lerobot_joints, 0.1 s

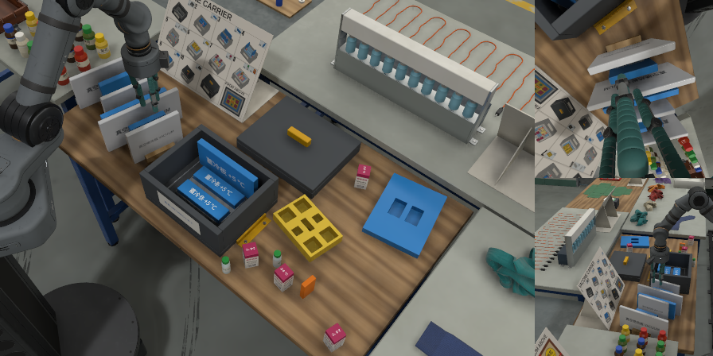R joints -45 5 37 109 -11 39 79, 448 339 169, 0 -1 -100, -75 -66 0, 35. Torso joints 814. Base. Camera 376 -831 1345, 21 55 -81, 94 -33 2
{"j1.pos": -44.9, "j2.pos": 5.0, "j3.pos": 37.1, "j4.pos": 109.3, "j5.pos": -10.7, "j6.pos": 39.3, "j7.pos": 78.8, "grip.pos": 27, "t1.pos": 813.9, "forward.pos": 0.0, "left.pos": 0.0, "turn_left.pos": 0.0}

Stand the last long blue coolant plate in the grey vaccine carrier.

{"j1.pos": -48.9, "j2.pos": 3.0, "j3.pos": 38.2, "j4.pos": 106.6, "j5.pos": -10.6, "j6.pos": 40.5, "j7.pos": 82.2, "grip.pos": 27, "t1.pos": 813.9, "forward.pos": 0.1, "left.pos": -0.2, "turn_left.pos": 0.0}
